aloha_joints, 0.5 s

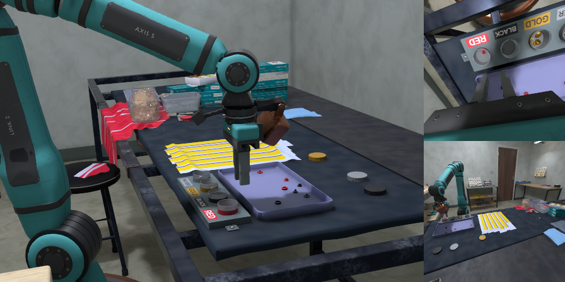R joints 26 -15 131 0 64 -18, 424 -176 81, 0 0 -100, 14 99 0, 26. Camera -7 -1170 464, 33 90 -27, 93 -36 -5
[0.448, -0.260, 2.287, -0.005, 1.115, -0.308, 0.24]

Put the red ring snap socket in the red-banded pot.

[0.233, -0.084, 2.155, -0.002, 1.068, 0.079, 0.24]
